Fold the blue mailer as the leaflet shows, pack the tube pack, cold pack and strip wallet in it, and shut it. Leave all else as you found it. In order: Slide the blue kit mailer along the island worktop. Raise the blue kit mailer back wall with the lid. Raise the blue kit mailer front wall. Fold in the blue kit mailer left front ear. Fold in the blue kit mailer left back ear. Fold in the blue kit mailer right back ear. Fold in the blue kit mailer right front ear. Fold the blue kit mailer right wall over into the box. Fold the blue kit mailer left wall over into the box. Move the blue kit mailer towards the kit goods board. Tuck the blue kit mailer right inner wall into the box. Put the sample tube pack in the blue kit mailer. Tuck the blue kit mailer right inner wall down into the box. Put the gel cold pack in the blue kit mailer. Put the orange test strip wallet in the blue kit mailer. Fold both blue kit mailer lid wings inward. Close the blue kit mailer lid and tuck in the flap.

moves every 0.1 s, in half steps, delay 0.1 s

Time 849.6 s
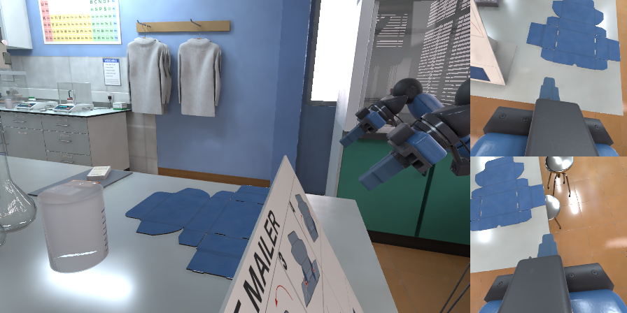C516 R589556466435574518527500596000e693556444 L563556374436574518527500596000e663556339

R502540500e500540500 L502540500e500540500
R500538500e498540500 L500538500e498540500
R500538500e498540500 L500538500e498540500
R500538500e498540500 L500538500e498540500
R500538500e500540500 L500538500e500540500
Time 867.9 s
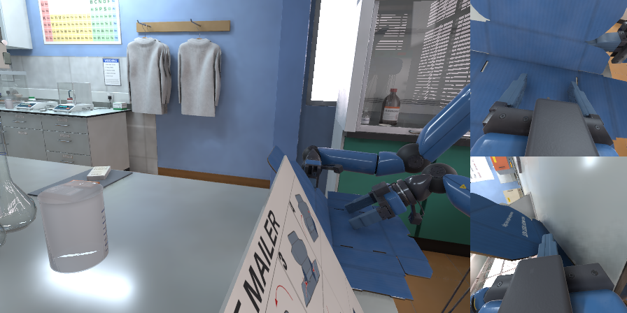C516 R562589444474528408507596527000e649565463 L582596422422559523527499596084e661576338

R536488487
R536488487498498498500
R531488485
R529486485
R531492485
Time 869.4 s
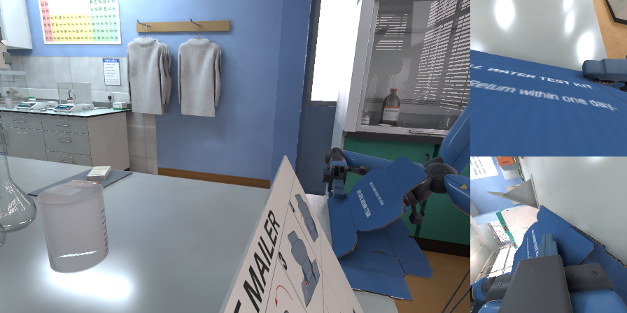C516 R580588438474525407506597524000e665572456 L582596422422559522527500596084e661576338

R472484505
R462482509
R458490511
R458504513
R462516513
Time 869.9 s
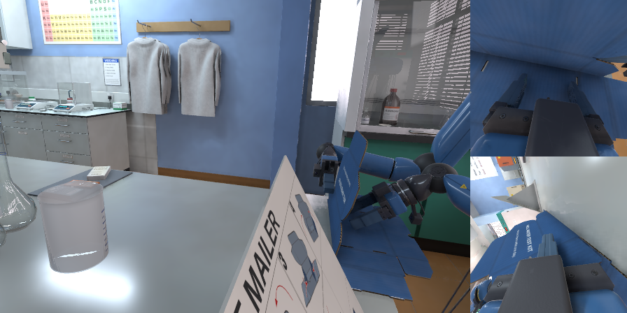C516 R571584440475526407507597525000e657569460 L582596422422559522527500596084e661576338

R465526515
R467526519 L500528496
R481514539 L500520494
R494498560502500500500 L502510496
R505486576504500500500 L502496496498498494500
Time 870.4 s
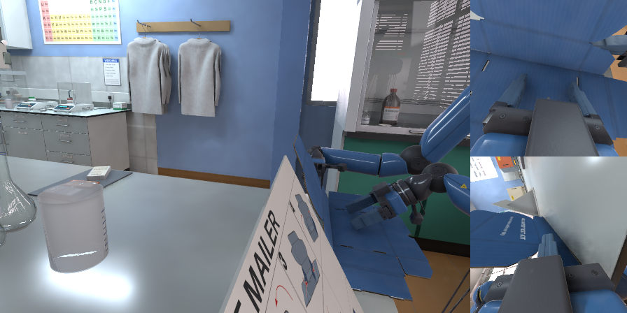C516 R565588447475526407507597525000e650565464 L582596421423560522527500596084e661576338

R513482582 L502484498
R512484566 L502480500
R509488542502500500500 L504488498
R505494520 L502496498
hold
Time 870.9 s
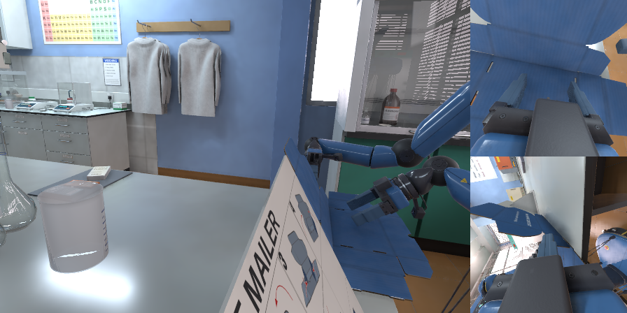C516 R568584464474528407507596527000e648561473 L583593421424561521527500596084e661576339

hold
hold
hold
R500494500e500494500 L500494500e500494502
R500484500e500484500 L500484500e500484502
R500472500e500472500 L500472500e500472500
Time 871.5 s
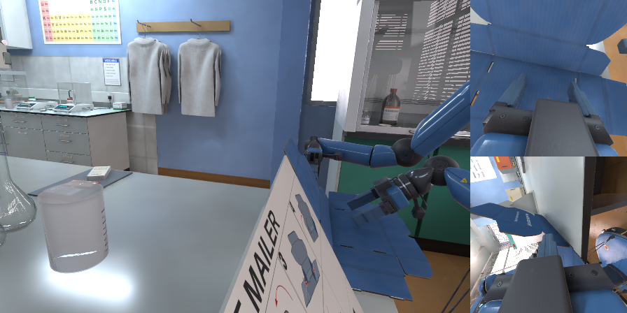C516 R568584464475528407507596527000e648561473 L583592421424562521526500596084e661576339

R502462498e500464500 L500462500e500464500
R502454498e500460500 L500454500e498460502
R500452500e500460500 L502452500e498460502
R500456500e500460500 L502456500e500460502
R500458500e500460500 L500458500e500460502
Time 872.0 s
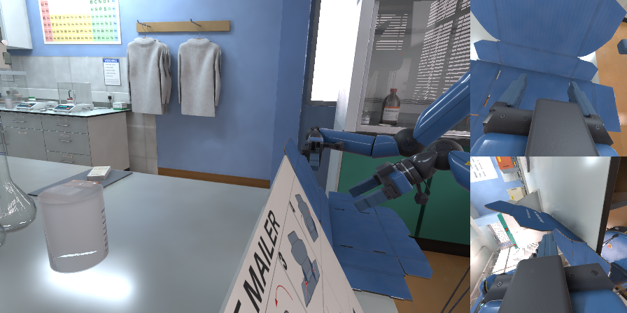C516 R568573464475528407507596527000e648551473 L583581421424562521526500596084e661566339

R500462500e500460500 L498460500e500460500
R500460500e500460500 L500460500e500460500
R500458500e500460500 L500460500e500460500
R500460500e500460500 L500462500e500460500
R500462500e500460500 L500460500e500460500
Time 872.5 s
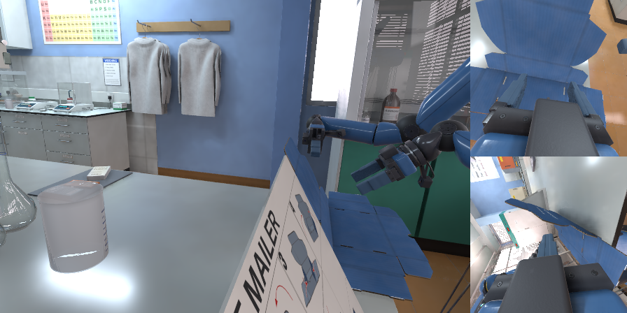C516 R568560464475528407507596527000e648538473 L583569421424562521526500596084e661553340

R500464500e500460500 L500462500e500460500
R500462500e500460500 L500462500e500460500
R502460500e500460500 L502462500e500460500
R502458500e500460500 L502460498e500460500
R500460500e500460500 L500460498e500460500
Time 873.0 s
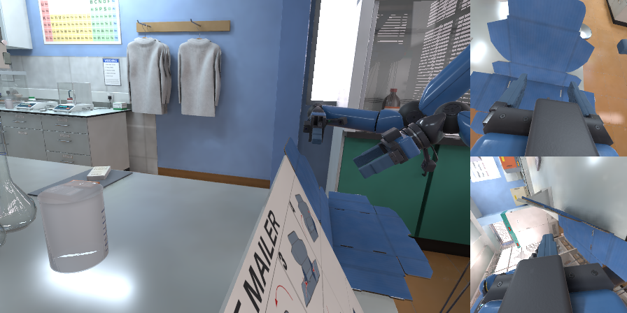C516 R568550464475528407507596527000e648527473 L583558421424562521526500596084e661542339

R500460500e500460500 L500460500e500460500
R500460498e500460500 L500460500e500460500
R500464500e500460500 L500464500e500460500
R500472500e498460500 L500472500e502460498
R500482500e500472500 L500484500e502472498
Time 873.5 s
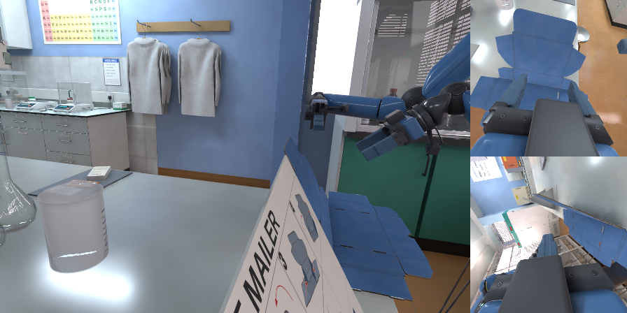C516 R568540464475528407507596527000e648518473 L583548421424562521526500596084e661533339

hold
hold
hold
hold
hold
